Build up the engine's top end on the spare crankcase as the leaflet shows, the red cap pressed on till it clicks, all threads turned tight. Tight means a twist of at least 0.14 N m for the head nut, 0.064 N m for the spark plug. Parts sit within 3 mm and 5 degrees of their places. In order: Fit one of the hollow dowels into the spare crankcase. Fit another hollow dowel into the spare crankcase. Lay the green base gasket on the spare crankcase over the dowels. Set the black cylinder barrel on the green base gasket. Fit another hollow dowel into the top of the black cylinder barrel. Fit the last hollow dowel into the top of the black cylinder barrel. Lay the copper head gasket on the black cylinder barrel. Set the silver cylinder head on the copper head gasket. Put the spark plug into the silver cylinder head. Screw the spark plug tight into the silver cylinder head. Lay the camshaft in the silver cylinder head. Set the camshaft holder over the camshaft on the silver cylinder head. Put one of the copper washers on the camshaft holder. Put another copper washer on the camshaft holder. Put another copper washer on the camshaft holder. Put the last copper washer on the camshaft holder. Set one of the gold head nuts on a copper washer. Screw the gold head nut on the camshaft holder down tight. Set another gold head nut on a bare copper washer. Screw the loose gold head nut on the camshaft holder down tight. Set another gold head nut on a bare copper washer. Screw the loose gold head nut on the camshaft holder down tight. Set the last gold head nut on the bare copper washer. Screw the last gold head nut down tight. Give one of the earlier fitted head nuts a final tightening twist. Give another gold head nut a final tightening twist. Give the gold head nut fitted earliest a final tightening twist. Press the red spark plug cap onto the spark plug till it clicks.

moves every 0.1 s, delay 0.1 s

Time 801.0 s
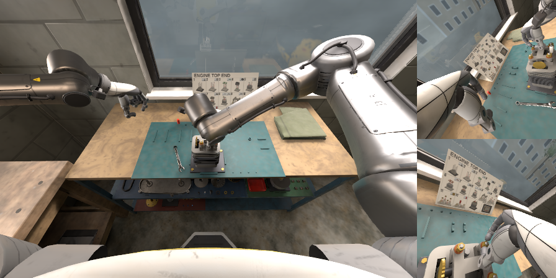C550 R507615358502600503558496581009t517533622i518570624m507546579r489543571e575537336 L428593364500600500442500419013t516470623i518428624m507453580r489456571e356524279 E500550

Ri499503501m500501501
Ri500496499m500501501
Ri501495498
hold
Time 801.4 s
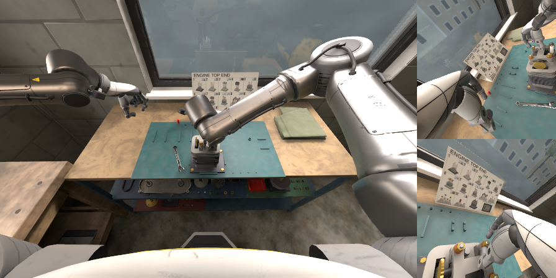C550 R507615357502600503558497581010t517532622i518571625m507547580r489543571e575537336 L427593364500600500442500419013t516470623i518428624m507453580r489456571e355524278 E500550

Ri500498499
R501496500
R501489500
R501479499
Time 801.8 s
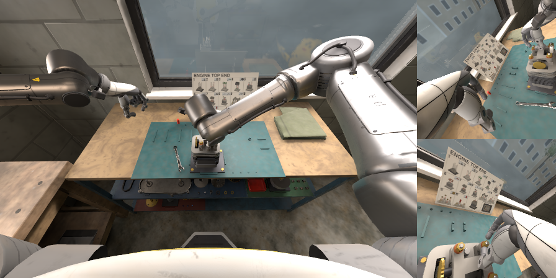C550 R507614357502600503558497581010t517532622i518570624m507547580r489543571e575536335 L427593364500600500442500419013t516470623i518428624m507453580r489456571e355524278 E500550

R501470498
R501469498
R501475498
R501485499
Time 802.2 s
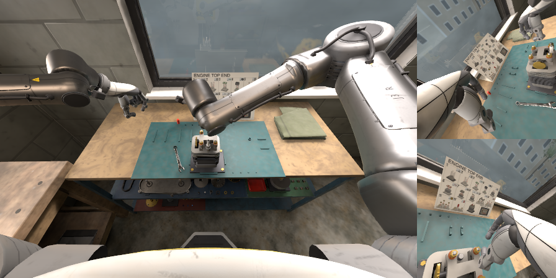C550 R507602357502600503558497581010t517532622i518570624m507547580r489543571e577529334 L427593364500600500442500419013t516470623i518428624m507453580r489456571e355524278 E500550

R501493499
hold
hold
hold
R509499499500496500500e509496497 L503505504500495500500t500502500i500498500
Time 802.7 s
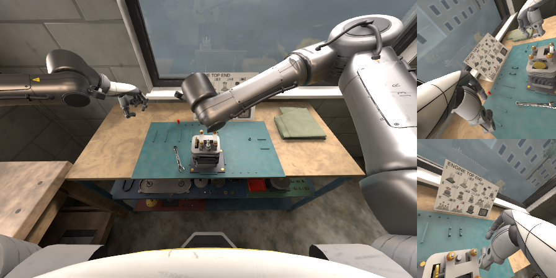C550 R507600357502600503558497581010t517532622i518570624m507547580r489543571e577528334 L428593364500600500442500419013t516470623i518428624m507453580r489456571e355524278 E500550

R519497501500491500500 L506512512500489500500
R533495503500484500500 L510523523500481500500
R545495504499478500500 L514532531501474499500
R555495504499473501500 L516539537501469499500
